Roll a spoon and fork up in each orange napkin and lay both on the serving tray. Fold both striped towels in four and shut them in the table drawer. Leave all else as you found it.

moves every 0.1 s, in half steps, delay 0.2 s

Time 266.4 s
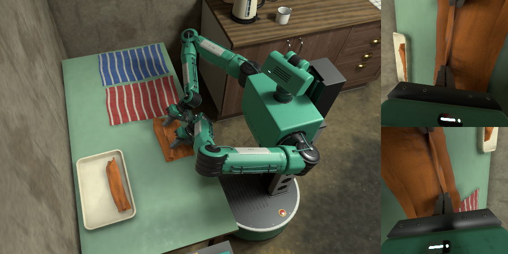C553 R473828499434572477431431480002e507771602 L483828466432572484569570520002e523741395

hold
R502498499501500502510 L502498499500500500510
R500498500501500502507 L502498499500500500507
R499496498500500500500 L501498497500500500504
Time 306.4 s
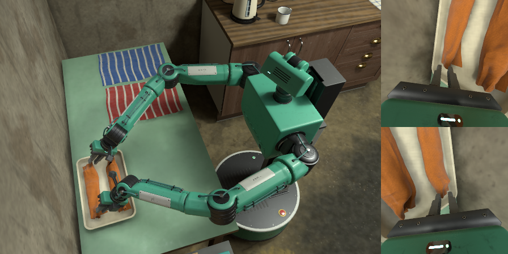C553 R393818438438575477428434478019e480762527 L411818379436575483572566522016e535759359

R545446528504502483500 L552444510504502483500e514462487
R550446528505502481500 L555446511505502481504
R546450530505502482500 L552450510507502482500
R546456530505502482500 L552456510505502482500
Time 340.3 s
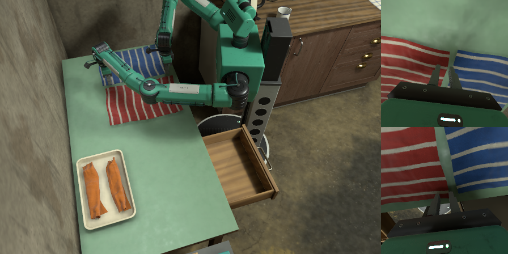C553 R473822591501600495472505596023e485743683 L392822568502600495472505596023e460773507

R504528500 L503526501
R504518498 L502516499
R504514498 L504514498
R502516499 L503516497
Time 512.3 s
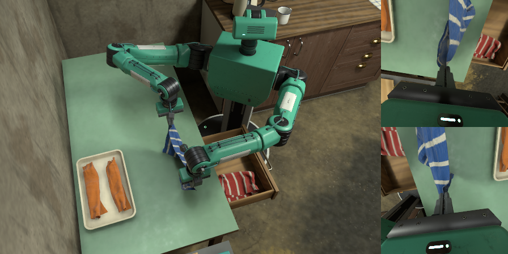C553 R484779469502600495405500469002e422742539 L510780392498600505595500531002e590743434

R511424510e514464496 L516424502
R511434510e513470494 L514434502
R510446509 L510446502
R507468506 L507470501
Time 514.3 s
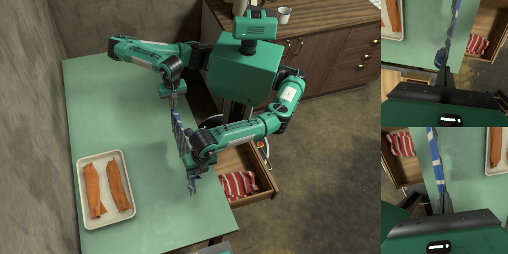C553 R487758472502600495405500469002e425733538 L513758392498600505595500531002e587734439

hold
hold
hold
hold
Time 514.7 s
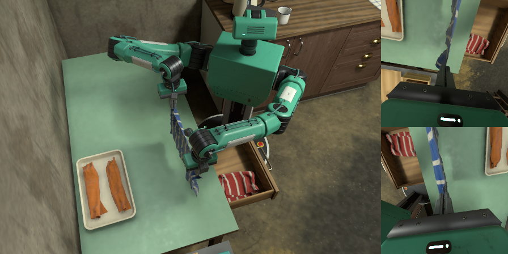C553 R487758472502600495405500469002e425733538 L513758392498600505595500531002e587734439

hold
hold
hold
hold
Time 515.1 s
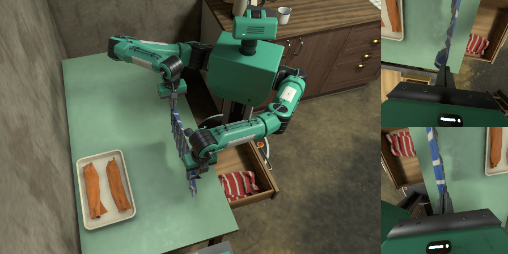C553 R487758472502600495405500469002e425733538 L513758392498600505595500531002e587734439

hold
hold
hold
hold
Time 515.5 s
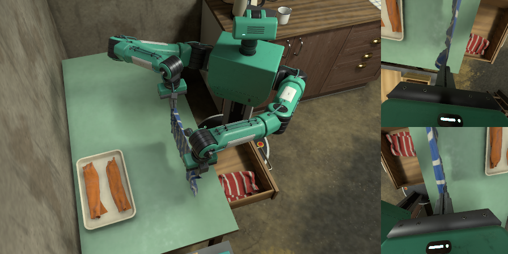C553 R487758472502600495405500469002e425733538 L513758392498600505595500531002e587734439

hold
hold
hold
hold
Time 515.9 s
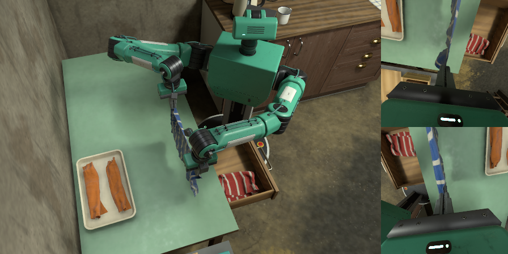C553 R487758472502600495405500469002e425733538 L513758392498600505595500531002e587734439

hold
hold
hold
R475498493496502511500e501494506 L477498493496500511500
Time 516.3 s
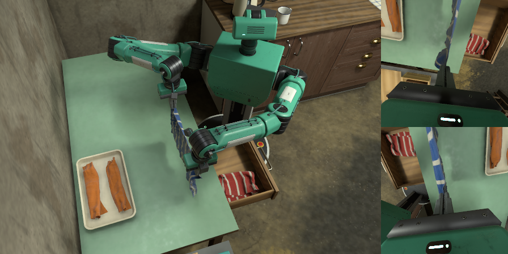C553 R487758472502600495405500469002e425733538 L513758392498600505595500531002e587734439

R450498485494502520500e502480519 L450498485492500521500
R435496483493500525500e504472524 L435498483491500524500
R434496483492500527500e506470524 L439498481492498526500
R435496481492500527500e504482518 L439498481492500526500
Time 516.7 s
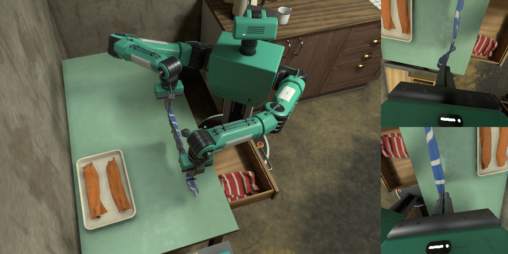C553 R479758469491599492405489469002e425730541 L504758389487599501595512530002e582734442

R437496480492500527500e501490513 L441496480490500526500
R439496481492500527500e501490513 L440498483490498526500
R443498484492500526500e503484516 L447500484492498526500
R455506487493500523500e501490513 L458506490494500522500
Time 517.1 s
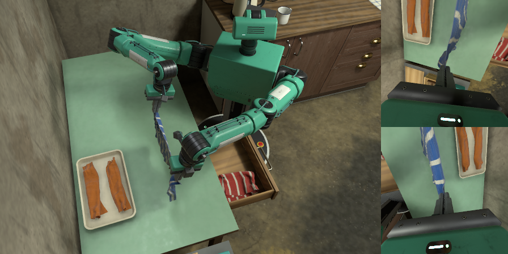C553 R465758465473595486409470471002e426726545 L491758385470595495591530529002e573736447

R470514491494500516500 L473512494494500516500
R493522499 L497524499
R515528504500500500500 L519532505500500500500
R535534511502500495500 L540536511502500495500
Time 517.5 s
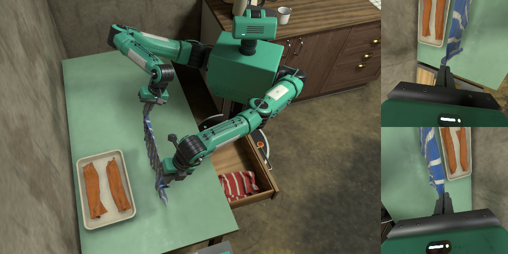C553 R458761463463591482413459472002e426726547 L483761383459591492587541528002e574739445

R548538516503500492500 L552538519503500492500e575516452
R559540520503500492500 L562540523503500492500e584516452
R563540520503500492500 L567540523505500491500e579516461
R564540522502500490500 L569540522504500489500
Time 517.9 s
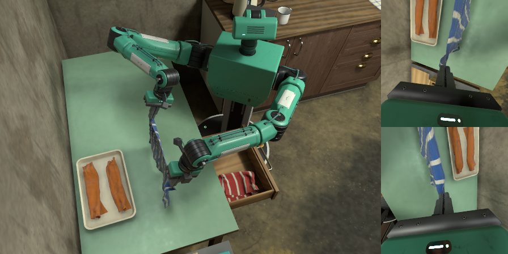C553 R467769465467593484411463471002e425728545 L492769385463593493588537529002e591742434

R564540522502500490500 L569540522504500489500
R566540521504500489500 L570542524504500489500
R568540520505500491500e510498469 L574542524504500489500
R571540521503500492500e512496468 L574542524504502489500
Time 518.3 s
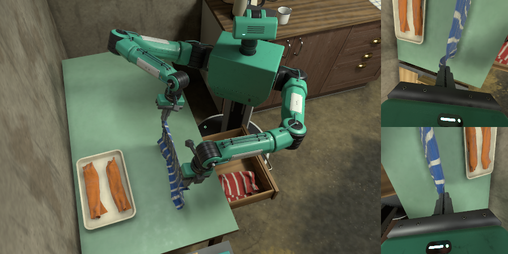C553 R480778470473595485409470471002e426728540 L505778390469595495591531530002e606746428

R570538524502500490500e510500469 L574540524504502489500
R570538524502500490500 L572538525502500490500
R567538523504500489500 L570538524502500490500e562510492
R563534520504500489500e511518456 L567536523504500489500
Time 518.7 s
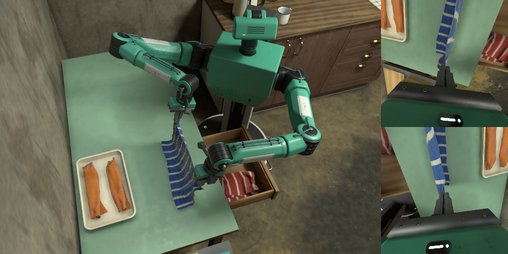C553 R494787474479597487407476470002e429728534 L519787394476597497592524530002e620749425

R561530519502500490500 L563532520504500489500
R559530520502500490500 L559528520504500489500
R556528519502500490500 L559526520504500489500
R554524518502500490500 L555524520504500489500
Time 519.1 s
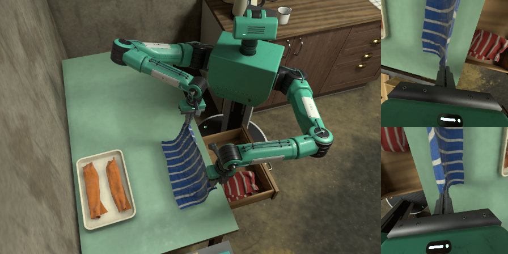C553 R506794478486598490406483470002e432730525 L532794398483598499594517530002e631751424

R549522518502500490500 L549522518502500490500
R541518515503500492500 L541518515503500492500
R532512512502500495500 L533512511502500495500
R518506507 L520504506
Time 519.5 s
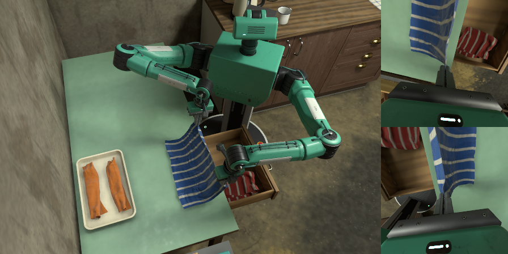C553 R516799481492599492405490470002e435731518 L542799402489599502595510531002e638753424

R508502503501500497500
R501498502
hold
hold
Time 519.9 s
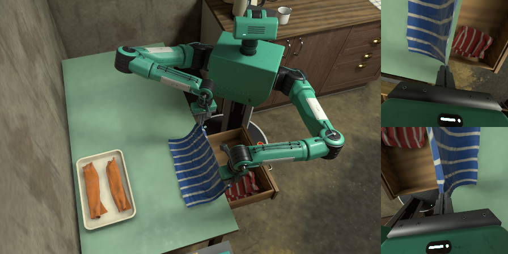C553 R519800482494600493405492470002e436732517 L545800402490599502595509531002e640753424

hold
L501498502
hold
L498498501
Le494494501
L501498502
hold
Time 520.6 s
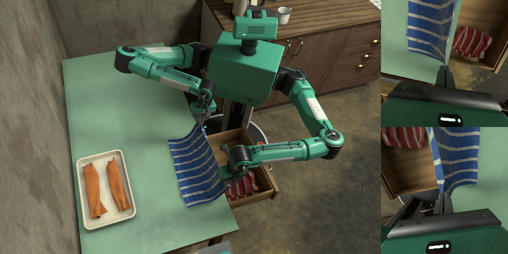C553 R519800482494600492405492470002e436732517 L544800402490599502595509531002e640753424

hold
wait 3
R501502502 L499502503501500497500
R499516503502500490500 L487514499501500488500
R493530503505500482500 L472528497501502482500
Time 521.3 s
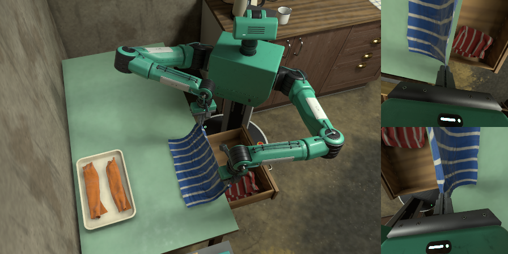C553 R519800482494600492405492470002e436732517 L545800402490599502595509531002e640752424

R476538500507500477500e460552537 L463538495500502480500
R464540494507500477500 L460540494499500483500
R462540493508500479500 L462540493499500483500
R462542493508498479500 L460540494500500485500
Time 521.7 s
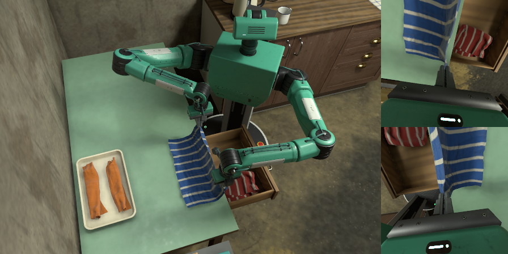C553 R516806481506600497405504470002e428741524 L539806401502600503595497530002e626753423

R464542492508498479500 L462540493498502486500
R462540493508500479500 L461540491498502486500
R462538493508500479500 L462538493497500484500
R462540493507500477500 L462538493497500484500
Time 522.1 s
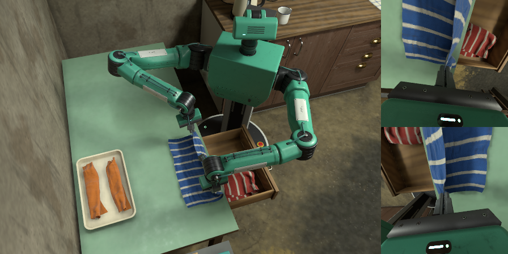C553 R508815479521598503407521470002e421753534 L530815399513599502595487530002e610757425

R464540492507500477500 L461538491498502486500e415520526
R461538491508500479500 L458540490498502486500
R449532488511498480500 L448536486498500486500
R439524485513498479500e494524520 L439530485499500487500
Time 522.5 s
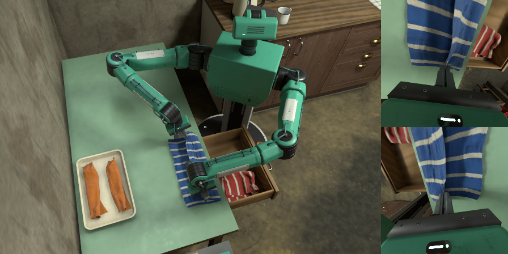C553 R499824477537593508412538471002e417762543 L522823397524597502593476529002e593762430

R443516486509498485500e498512510 L442520488499502492500
R458508488 L457508493
R480500494 L481502495
R497496499501500502500
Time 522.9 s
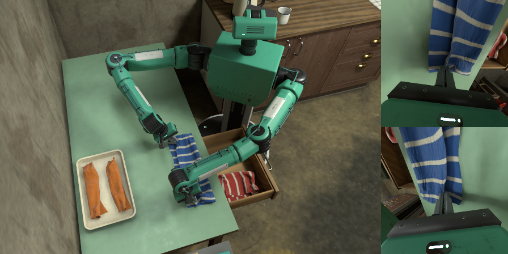C553 R488828474548587515418550473002e416765546 L510829394532595502590469529002e574767440

hold
R503498501
hold
hold
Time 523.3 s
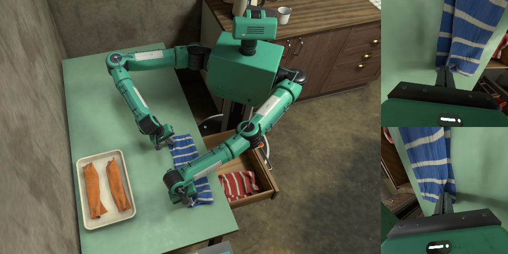C553 R485829473547587515417550473002e416766546 L507829393532595501591469529002e567769445

L506496504
L509496505
hold
hold
